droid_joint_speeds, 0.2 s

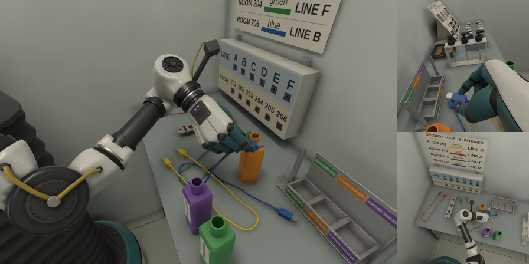R joints 7 32 100 -31 -110 140, 367 -572 175, 40 -62 -68, -78 -62 11, 3, tips 15 34 124, 16 58 125, 7 45 63, -10 42 56, -22 42 51. Torso joints 402. Base. Camera 54 -666 442, 65 46 -60, 56 -83 -2

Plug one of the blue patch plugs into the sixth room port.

[0.40, -0.52, 0.02, -0.21, 0.12, -0.39, 1.00, 0.000, 0.000, 0.000, 0.000, 0.000, 0.000, 0.000, 0.000, 0.000, 0.000, 0.000, 0.000, 0.000, 0.000, 0.000, 0.000, 0.000, 0.000, 0.00]
